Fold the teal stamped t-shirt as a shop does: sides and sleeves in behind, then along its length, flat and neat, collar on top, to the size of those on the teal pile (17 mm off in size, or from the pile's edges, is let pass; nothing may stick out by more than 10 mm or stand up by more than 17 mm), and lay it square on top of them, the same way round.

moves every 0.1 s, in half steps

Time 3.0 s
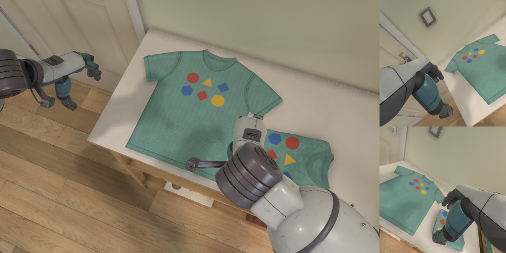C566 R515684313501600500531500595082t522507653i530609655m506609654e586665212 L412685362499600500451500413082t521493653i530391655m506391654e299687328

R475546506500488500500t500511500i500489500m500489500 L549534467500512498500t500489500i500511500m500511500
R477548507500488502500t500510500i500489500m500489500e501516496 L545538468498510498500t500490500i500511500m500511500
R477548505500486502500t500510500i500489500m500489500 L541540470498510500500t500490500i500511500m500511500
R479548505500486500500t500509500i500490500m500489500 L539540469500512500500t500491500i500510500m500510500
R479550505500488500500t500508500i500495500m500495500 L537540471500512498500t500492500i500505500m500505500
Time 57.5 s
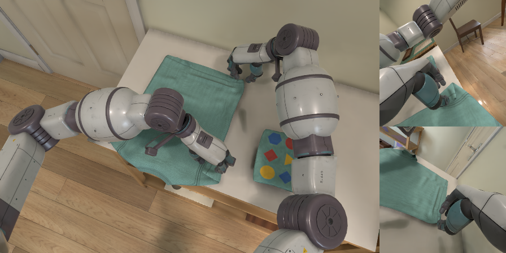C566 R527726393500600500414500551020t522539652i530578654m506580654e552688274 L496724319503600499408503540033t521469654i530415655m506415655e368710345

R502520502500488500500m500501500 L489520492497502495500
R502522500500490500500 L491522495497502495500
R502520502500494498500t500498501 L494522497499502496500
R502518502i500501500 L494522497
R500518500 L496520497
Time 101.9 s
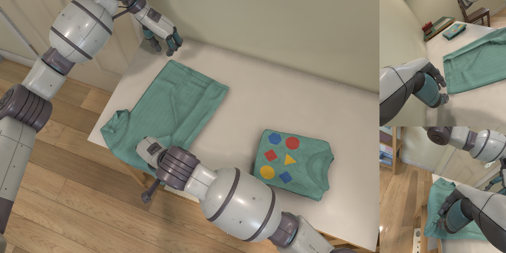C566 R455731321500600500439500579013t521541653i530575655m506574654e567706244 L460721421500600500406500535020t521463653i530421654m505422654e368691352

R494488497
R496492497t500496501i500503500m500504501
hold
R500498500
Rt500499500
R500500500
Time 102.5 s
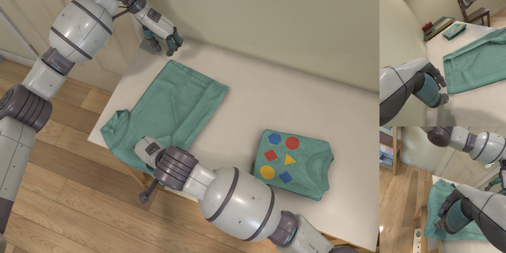C566 R455729321500600500439500579019t521538653i530578655m506578655e566705245 L460721421500600500406500535020t521463653i530421654m505422654e368691352

hold
hold
R504496499500498500500
R508488499500496500500
R512480500500494500500
R516476498500492500500
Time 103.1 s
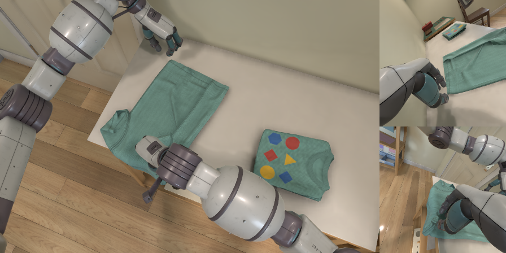C566 R457726320500600500436500577019t521538653i530578655m506578655e567704244 L460721421500600500406500535020t521463653i530421654m505422654e368691352

R518474499500490500500
R516474498500490500500
R516474498500490500500
R518474499500492500500
R514480498500494500500
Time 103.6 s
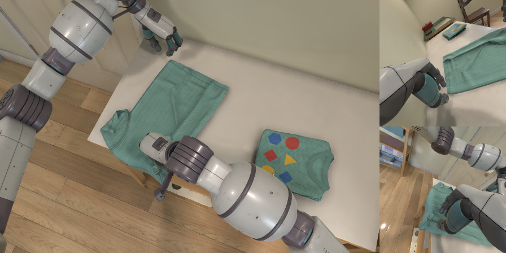C566 R461719320500600500430500571019t521538653i530578655m506578655e570699242 L460721421500600500406500535020t521463653i530421654m505422654e368691352

R509488497500494500500
R504494499
hold
hold
R503498505500502500500t500501500i500499500m500499500 L500500500500498500500t500499500m500501500
R507496509500504500500 L502500498500496498500t500498499m501500500
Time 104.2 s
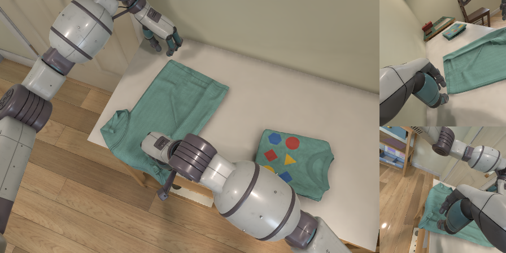C566 R463718320500600500429500570019t521538653i530578655m506578655e571698241 L460721421500600500406500534020t521463653i530421654m505422654e368691352

R510494514502506502500 L502500498500494498500t501492498i500504499m500502499
R515492518502508502500 L502500498500492498500t500499500i500502500m500501500
R520490525502510502500 L505500497499490496500t500496500i500502500
R524488532504512503500 L505500495499488494500t501491498i500505499m500503500
R527488538506514503500e505490497 L505502497499484494500t500502501i500499501m500499501
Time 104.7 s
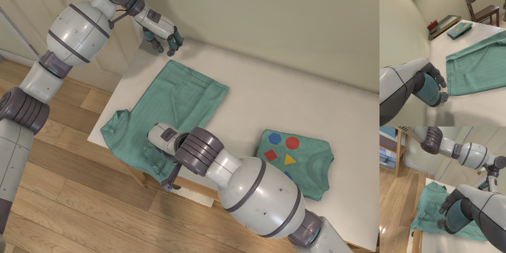C566 R467715326498600502435497576018t521539653i530577655m506577655e572697240 L462721421503600500404503526012t522456652i529425654m506424654e365694351

R532488543506516503500 L505500497499482492500
R535488552506518503500 L507500495499480492500
R534490556506520503500 L507502493501478492500
R536492560508522503500 L507502495501478490500
R533494562508522503500 L505502493500478490500
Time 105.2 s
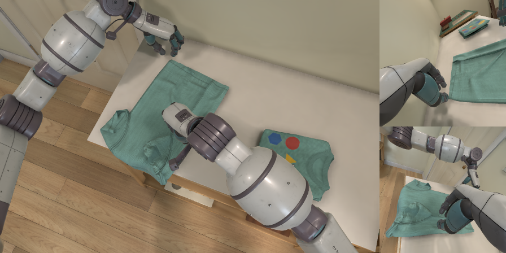C566 R476713341496600508449491586018t521539653i530577655m506577655e572697241 L464721419510599501401510507017t522460654i530423655m506422655e357700348

R533498564508520503500 L505500493499478492500
R533500566508520503500e492502515 L507502495499478492500
R532504571506520503500 L507502495500478490500
R531506577506518501500 L505504493500478490500
R528512585508516501500 L505502495500476490500e468514487
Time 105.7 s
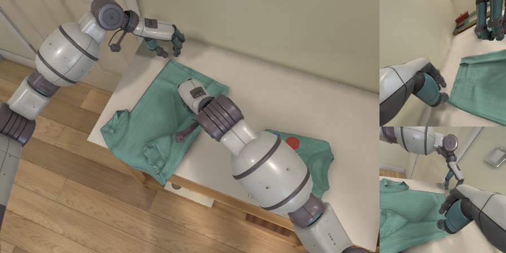C566 R485713360494599513466486593018t521539653i530577655m506577655e568698247 L466722418518598504403518486017t522461654i530423655m506422655e349705345

R527516591508516501500 L507504493499478492500
R525522593508516501500 L505502493501480492500
R523524590508516499500 L505506493501482492500
R520526584508516499500e472512536 L507506495501488494500
R517526575508516501500e473512532 L507508493500492498500
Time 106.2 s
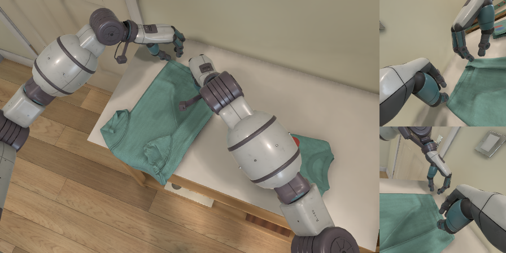C566 R491718385496598520480480596018t521539653i530577655m506577655e560701257 L468723416524597508408525470017t522461654i530423655m506422655e344709342

R515526563508516501500e474516526 L507510493500494498500
R511524548508516499500e477518519 L507510493500494498500
R507524535506512499500e482518511 L505514493500494498500
R504524525506508499500e487516506 L505514495500494498500
R504524517504506499500 L503518496500494498500
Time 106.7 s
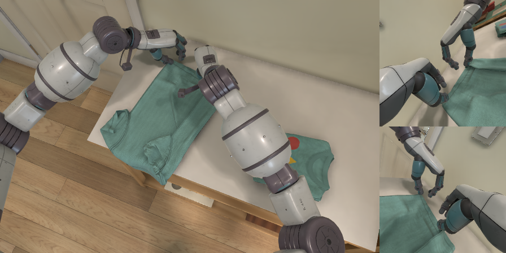C566 R494724398498597525492475596018t521539653i530577655m506577655e555705262 L470726415525596510410526464017t522461654i530423655m506422655e343711341

R502524512502504500500 L502518498500494498500
R501524506502502500500 L500516500
R500522502 L500514500
R500518500 L500514500
R500516500 L500514498
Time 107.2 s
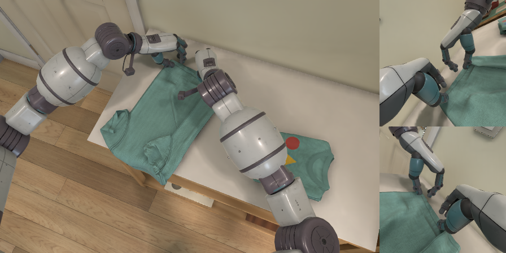C566 R494730399498596527494473596018t521539653i530577655m506577655e553709262 L470730415525596511412527462017t522461654i530423655m506422655e342714340

R502514500 L500512500
R500512500500502500500 L500510500
R500508500 L500506500
L500504500
R500502500
